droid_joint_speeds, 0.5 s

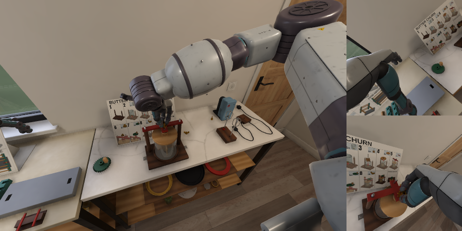R joints 123 35 -115 126 69 -96 134, 575 -115 268, 1 0 -100, 71 -71 1, 8, tips 21 43 153, 33 72 154, 8 71 154. L joints 73 90 -57 121 82 -58 18, 558 446 315, 0 0 -100, -97 26 0, 119, tips 21 28 143, 30 -144 145, 6 -144 146. Torso joints 548. Base. Head -18 40. Camera 136 -26 678, 73 -24 -64, -31 -95 0

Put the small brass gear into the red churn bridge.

[0.00, 0.02, 0.00, 0.02, -0.01, 0.00, 0.00, 1.00, 0.000, 0.000, 0.000, 0.000, 0.000, 0.000, 0.000, 0.000, 0.000, 0.00, 0.00, 0.00, 0.00, 0.00, 0.00, 0.00, 0.00, 0.000, 0.000, 0.000, 0.000, 0.000, 0.000, 0.000, 0.000, 0.000, 0.000, 0.000, 0.000, 0.000, 0.00, 0.00]
